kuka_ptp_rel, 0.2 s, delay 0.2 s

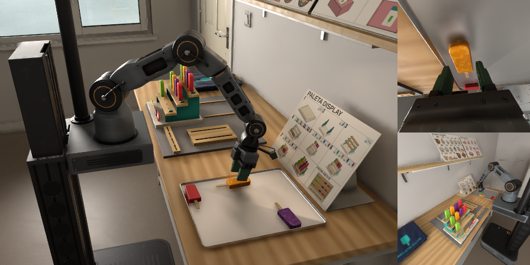R joints 21 55 92 -7 48 163, 471 -176 53, -26 0 -97, 2 -100 -1, 48. Torso joints 579. Base. Camera 67 -1210 775, 21 87 -45, 97 -25 -1

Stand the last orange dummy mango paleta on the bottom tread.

PTP_REL {A1 0.03, A2 0.15, A3 -0.20, A4 0.03, A5 0.21, A6 -0.02}
